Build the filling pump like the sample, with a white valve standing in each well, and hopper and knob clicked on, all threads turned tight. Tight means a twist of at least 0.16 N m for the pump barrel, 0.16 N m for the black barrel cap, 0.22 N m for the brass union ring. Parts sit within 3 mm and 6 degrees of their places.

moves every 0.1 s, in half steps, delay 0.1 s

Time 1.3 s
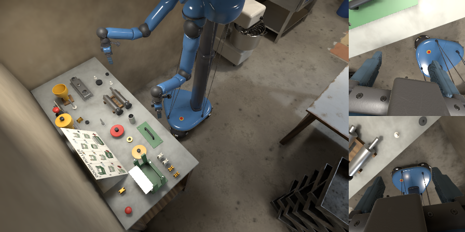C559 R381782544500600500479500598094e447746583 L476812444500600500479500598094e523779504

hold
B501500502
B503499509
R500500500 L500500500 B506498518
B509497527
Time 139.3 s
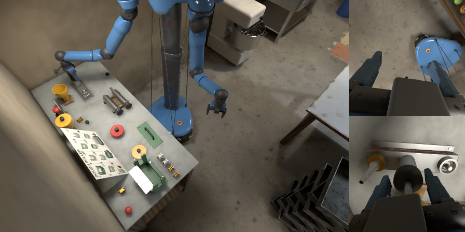C559 R304812520500600500584500445067e383756533 L575804433500600500403500525094e543771502

R500444500
R500432500
R500436498502494498497
R495456488504466496500
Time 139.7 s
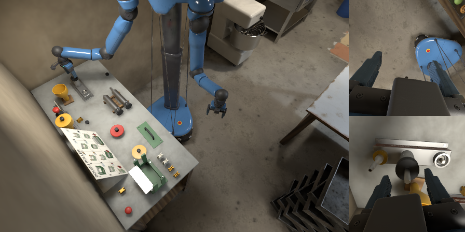C559 R304799520500600500585500447067e382755532 L576804433500600500403500525094e543771502

R486474475506434497500
R477486462510412497500
R474494451512402499500
R471500447512398501493
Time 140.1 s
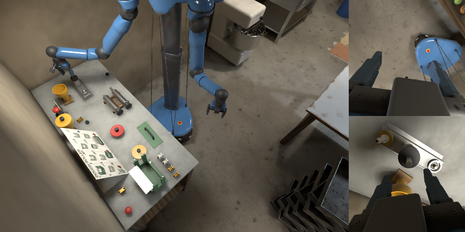C559 R301795513501600507600500497064e378751528 L576804433500600500403500525094e543771502

R469504447512396503490
R465506447509398507500
R463512444507398509500
R461516444507396511500
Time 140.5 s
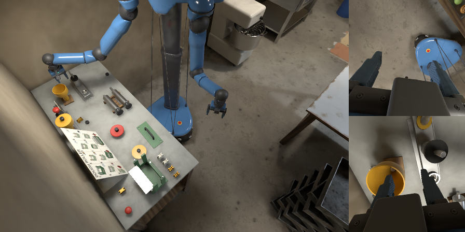C559 R292797500487599511565500576054e375746519 L576804433500600500403500525094e543771502

R463520444505400510500
R470518453503420508500
R479514466501442508500
R489508483499468506500
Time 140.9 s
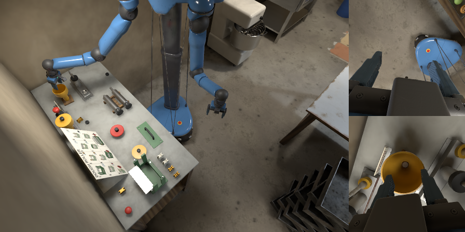C559 R286800490477597504513499599054e374745517 L576804433500600500403500525094e543771502

R498502496
hold
hold
R502530502500500500503
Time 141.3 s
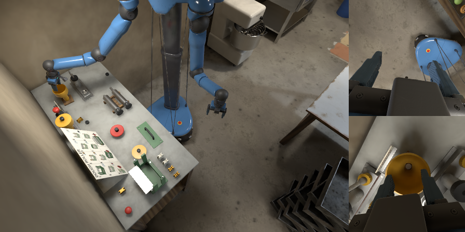C559 R285801489475597501504500600054e374745517 L576804433500600500403500525094e543771502

R504556502
R502546500
R500524500
R500512500
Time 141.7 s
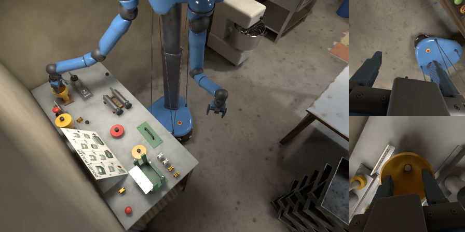C559 R286810489475597502504500600057e374745517 L576804433500600500403500525094e543771502

R502506500498500500525
R500498500
R500496502
R500496500
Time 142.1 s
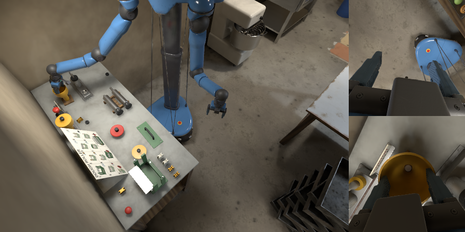C559 R286811489475597501504500600073e374745517 L576804433500600500403500525094e543771502

hold
hold
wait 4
R500496500
hold
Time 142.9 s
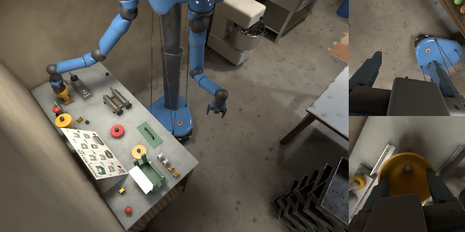C559 R286811489475597501504500600074e374745517 L576804433500600500403500525094e543771502

hold
hold
hold
R500466502
R506434503500498500500
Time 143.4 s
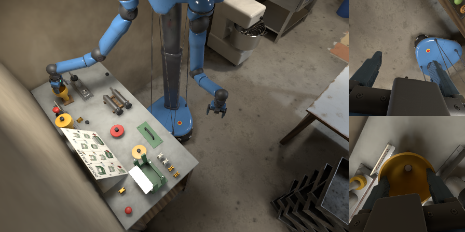C559 R286810489476597501504500600074e374745517 L576804433500600500403500525094e543771502

R529430509500486500500
R557442517500472500500
R576450523500466500500
R588458526500464500500
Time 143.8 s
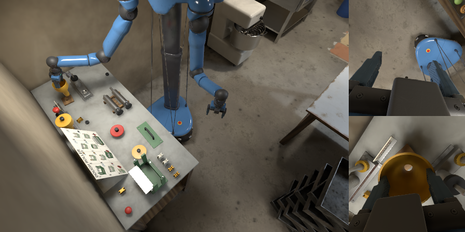C559 R296794492475597496487501599074e384754522 L575804433500600500403500525094e543771502

R592470528500464498500
R594482529500464498500
R592502528500466500500
R580518525500472500500
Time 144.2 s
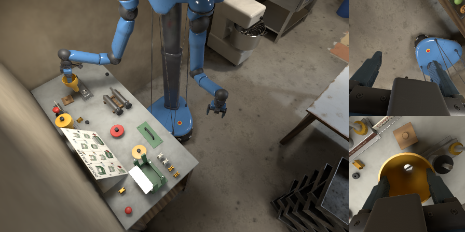C559 R314789497477597490463501593074e395762527 L576804433500600500403500525094e543771502

R549514516502484498500
R518504506500494498500
hold
hold
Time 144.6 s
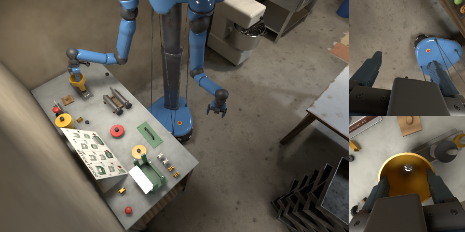C559 R323792500478597488454501589074e405766531 L576804433500600500403500525094e543771502

hold
hold
hold
R500500502
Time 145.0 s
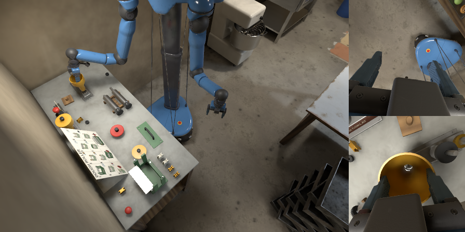C559 R323792500479597488454501589074e405766531 L575804433500600500403500525094e543771502

R498510502
R498520500
R498524500
R500524500
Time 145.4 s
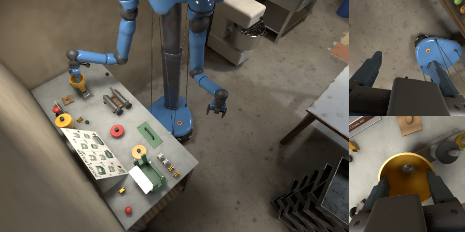C559 R323795500479597488454501589074e406766531 L576804433500600500403500525094e543771502

R502518500
R502514500
R500514502
R500514502
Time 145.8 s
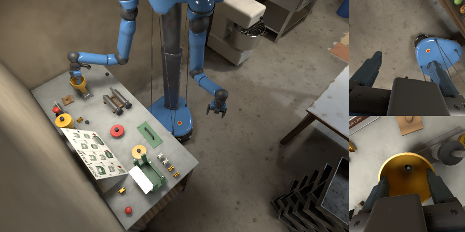C559 R323799500479597488454501589074e407767531 L576804433500600500403500525094e543771502

R500510500
hold
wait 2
R500508500
R498520500
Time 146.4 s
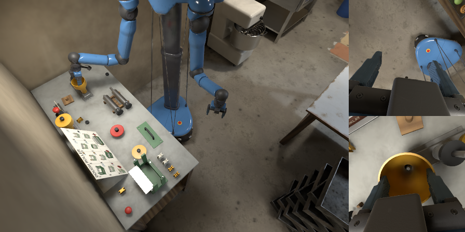C559 R323801500479597488454501589074e408767531 L576804433500600500403500525094e543770502

R498530500
R496538500
R494540499
hold
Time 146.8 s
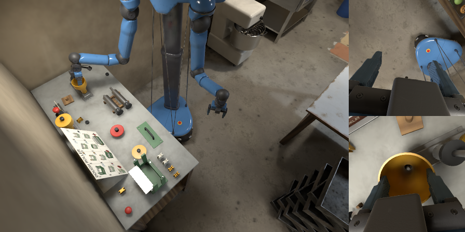C559 R323802500478597488454500589074e407767531 L577804434500600500403500525094e543770502

R494538499500500498500
hold
hold
R498518500
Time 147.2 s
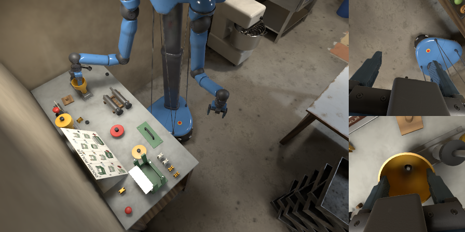C559 R323802500477597488454500589074e407767531 L577804433500600500403500525094e543770502

R500500502
R502494502
hold
hold
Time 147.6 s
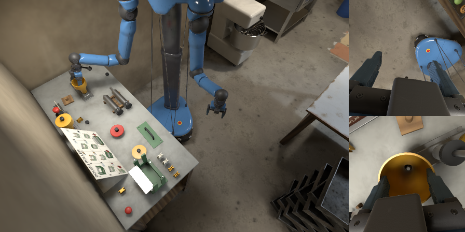C559 R323802500478597488454500589074e409768532 L575804433500600500403500525094e543771502

hold
hold
hold
hold
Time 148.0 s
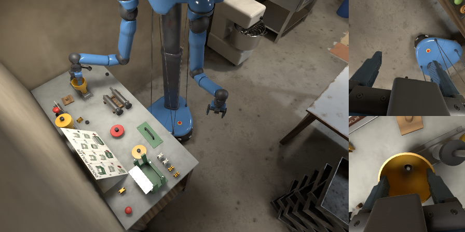C559 R323802500477597488454500589074e409767531 L575804433500600500403500525094e543771502

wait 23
R500496502
R500498502500500498490
R500500502500500498490
R500500502498500498490
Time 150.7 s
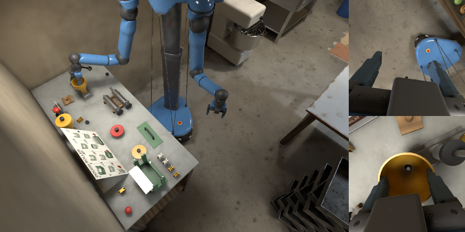C559 R323802500478597489454500589074e408767531 L576804433500600500403500525094e543771502

R502500500500500498490
R502500500500500500494
hold
R500498500
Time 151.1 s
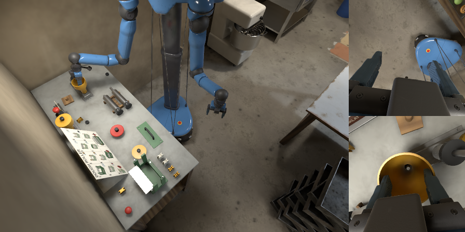C559 R323802500478597488454501589056e408767532 L575804433500600500403500525094e543771502

hold
R500494500 L502498504498498500500
R500470500 L516498526494490497500
R500444500500500500506 L530498549490480495500
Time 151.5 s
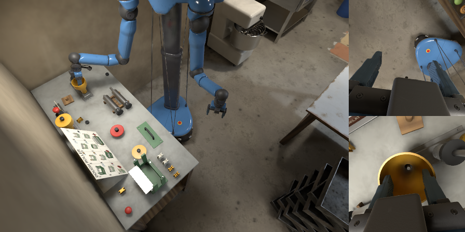C559 R323801500478597488454501589058e408767531 L576804434500600500403500524094e543771502

R500432502 L540496568492470495500
R500436502 L545496578496466498500
R500462502 L545496580498464500500
R500488500 L543498576500464500500
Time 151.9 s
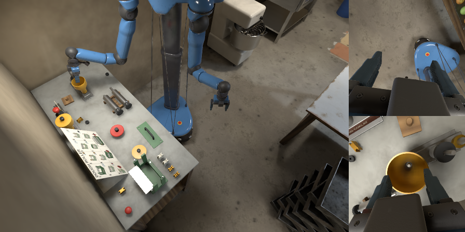C559 R323787500478597488454501589064e403766530 L585803450503600494400504500094e537771514

L542498574502464500500
L540498572502464500500
L538498566500466500500
L536498564500468498500
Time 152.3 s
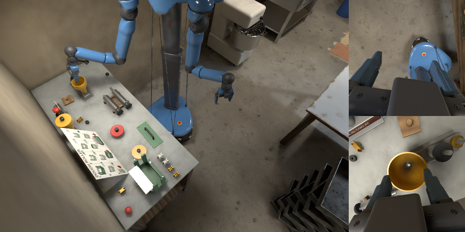C559 R323786500478597488454501589064e403765530 L594803466504600495404503473094e533771517

L535496559500468498500
L531498555500470500500
L529498553502472500500
L529498553502472498500
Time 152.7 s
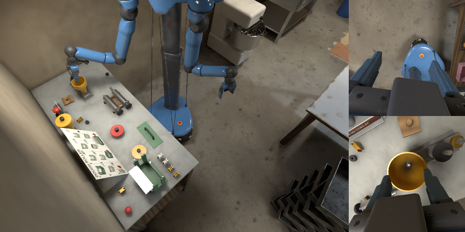C559 R323786500478597488454501589064e403765530 L601802479506600496413503451094e532771516

L533498557500470498500
L535498561500468498500
L538496568500466498500
L538496568500466500500
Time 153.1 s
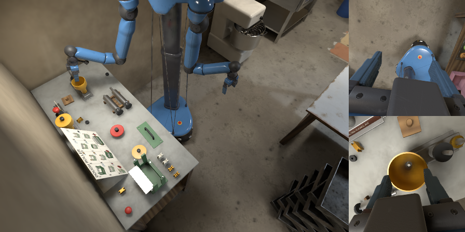C559 R323786500478597488454501589064e403765530 L608802490507600497425503434094e532771515

L535498561500470500500
L528498549502476498500
L516498528502486498500
hold
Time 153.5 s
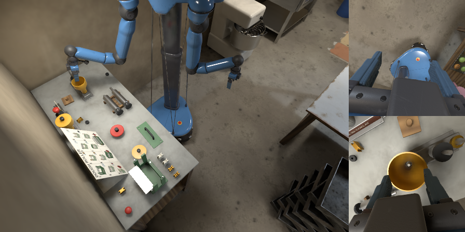C559 R323786500478597488454501589064e403765530 L615801503508600498442504419094e536771513

R500500500
hold
hold
hold
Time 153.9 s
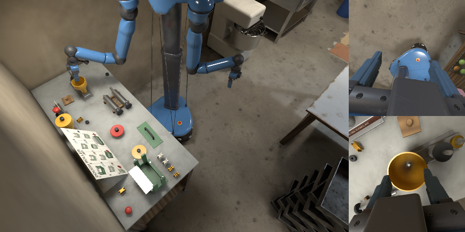C559 R323786500478597488454501589064e403765530 L616801504509600499443504418094e537771513

B501502500
B504507502
B509515504
B515523506
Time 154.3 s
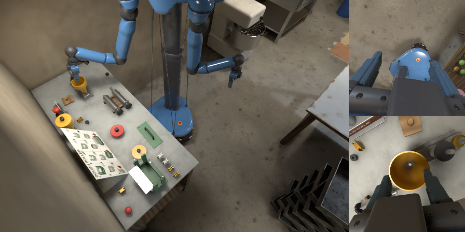C559 R325787497479597487453501588064e406765527 L618801503509600499444504417094e539771511

B520530507
B524537509
B527543511
B530547512
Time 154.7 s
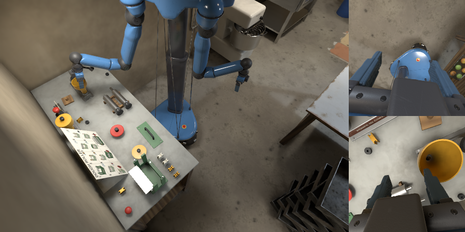C559 R340786478479597487451501587064e419765510 L632801492509600499446504416094e553771498

B533551512
B534554513
B535556514
B536556515
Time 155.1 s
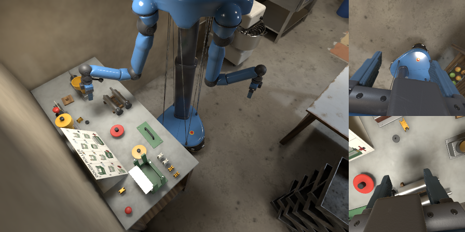C559 R359786455479597486448501585064e435765493 L651801480509600500449504414094e569771485

B536556514
B535555514
B533553513
B531549512
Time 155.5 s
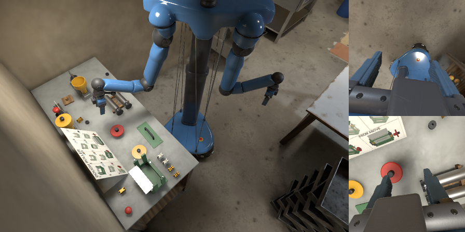C559 R384786427480597486444500583064e458765469 L675801465509600500453504412094e592771467

B528544511
B525539510
B521533509
B517526507
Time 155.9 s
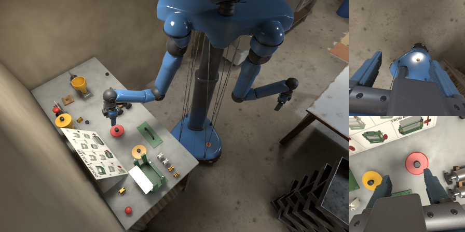C559 R406786405480597485441500581064e480765447 L695802453508600501456504410094e615771451

B513518505
B508511503
B503505501
B502502501
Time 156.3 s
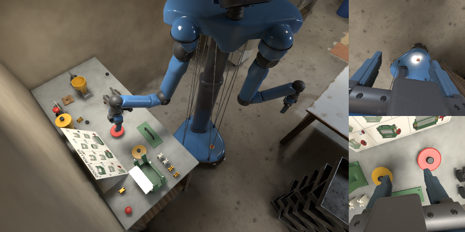C559 R412786399480597485440500580064e486765442 L700802450508600501457504410094e620771447

B506504502
B511509503
B516513504
R509498490502500501500 B521517506
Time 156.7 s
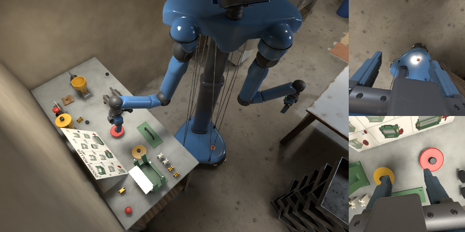C559 R414787395481597484440501580064e489765437 L702801448509600500458504409094e623771443

B525519507
B528522508
B530524509
B532526510
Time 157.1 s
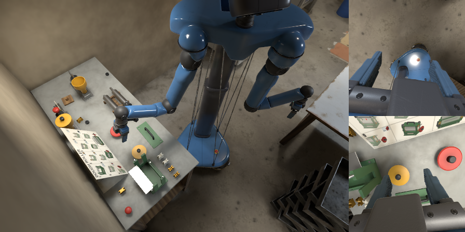C559 R426786376481597484438501578064e498765421 L712801437509600501460504408094e632771431

B535527510
B538529511
B539531512
B540532512
